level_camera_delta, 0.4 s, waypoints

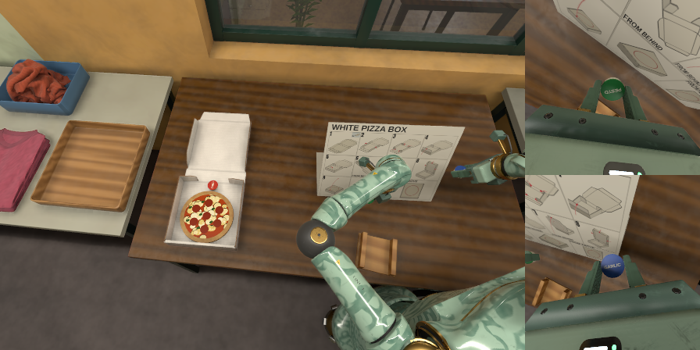R 597 790 380, -16 92 36, 91 -1 41, 38. L 333 893 331, 0 100 0, 95 0 30, 38. Base. Camera 997, -3 90 43, 100 3 0

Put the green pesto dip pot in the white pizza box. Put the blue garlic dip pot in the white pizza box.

R457500494501508500498 L474499509500494500498 B500500500
